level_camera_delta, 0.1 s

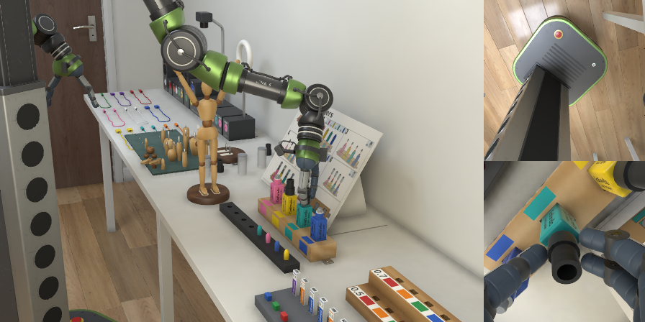R 165 578 1343, 1 100 7, 31 -7 95, 25, tips 0 -22 145, 12 20 146, -12 20 146. L -528 453 1773, 0 100 0, 100 0 0, 126, tips 0 75 145, 12 -74 147, -12 -74 147. Base. Camera 697, 0 34 94, 100 -1 0

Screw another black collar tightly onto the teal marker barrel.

R499499499500422500502t500499500i500500500m500500500 L500500500500500500500 B500500500
